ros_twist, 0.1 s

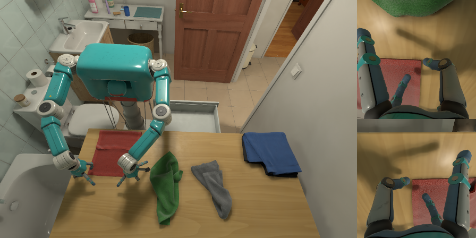R 587 -115 877, -6 6 -100, -70 71 9, 40, tips 0 -27 123, 92 0 112, 0 27 123, -96 0 108. L 588 152 879, -6 -6 -100, 70 71 -9, 40, tips 0 27 123, 96 0 108, 0 -27 123, -96 0 109. Base. Camera 883 376 1881, -57 2 -82, -3 100 4

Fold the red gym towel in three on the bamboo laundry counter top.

right_twist: {linear: {x: 0.001, y: 0.007, z: -0.036}, angular: {x: -0.04, y: 0.00, z: -0.04}}
right_gripper: {position: 0.040}
right_thumb: {thumb_x: 0.000, thumb_y: 0.000, thumb_z: 0.000}
right_index: {index_x: 0.000, index_y: 0.000, index_z: 0.000}
right_middle: {middle_x: 0.000, middle_y: 0.000, middle_z: 0.000}
right_ring: {ring_x: 0.000, ring_y: 0.000, ring_z: 0.000}
left_twist: {linear: {x: -0.003, y: -0.005, z: -0.035}, angular: {x: 0.00, y: 0.00, z: 0.00}}
left_gripper: {position: 0.040}
left_thumb: {thumb_x: 0.000, thumb_y: 0.000, thumb_z: 0.000}
left_index: {index_x: 0.000, index_y: 0.000, index_z: 0.000}
left_middle: {middle_x: 0.000, middle_y: 0.000, middle_z: 0.000}
left_ring: {ring_x: 0.000, ring_y: 0.000, ring_z: 0.000}
cmd_vel: {linear: {x: 0.000, y: 0.000}, angular: {z: 0.00}}
